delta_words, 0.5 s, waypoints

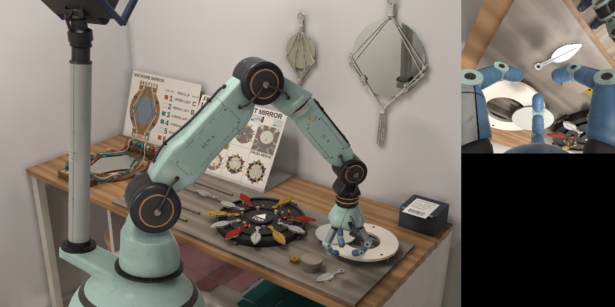R 295 865 1378, 0 100 0, -89 0 46, 42, tips 0 -30 133, 24 14 133, -26 15 133. Base. Camera 950, -1 38 92, 100 2 0

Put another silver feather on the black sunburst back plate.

R left 31 up 25 near 10 cw 26 open 1t500500499i500500500m499501500 B500500500
